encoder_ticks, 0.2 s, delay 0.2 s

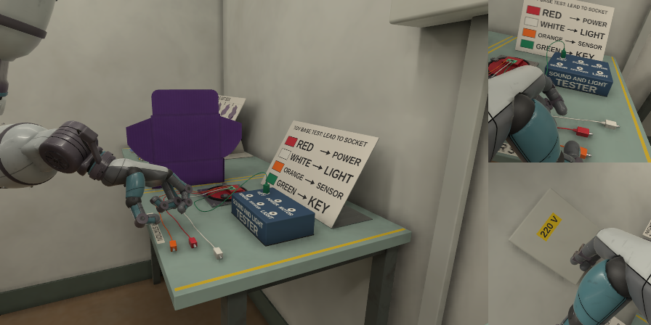R joints 41 -14 -10 129 -7 -77 83, 691 -5 613, 68 73 -9, 73 -69 0, 119, tips 21 -13 152, 30 130 154, 6 130 155. L joints 10 29 -29 117 -3 -55 89, 594 100 54, 37 -54 -76, -85 -53 -3, 28, tips 24 -25 134, 25 -92 135, 9 -54 93. Torso joints 560. Camera 569 -519 335, 28 93 -25, 96 -29 1
2518,1892,1930,3516,1967,1173,2996,119,21,-13,152,30,130,154,6,130,155,2157,2375,1722,3382,2015,1422,3061,28,24,-25,134,25,-92,135,9,-54,93,560

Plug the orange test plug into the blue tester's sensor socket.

2516,1892,1929,3515,1966,1174,2996,119,21,-13,152,30,130,154,6,130,155,2122,2355,1731,3355,1990,1471,3093,28,25,-24,134,25,-91,135,9,-54,93,560
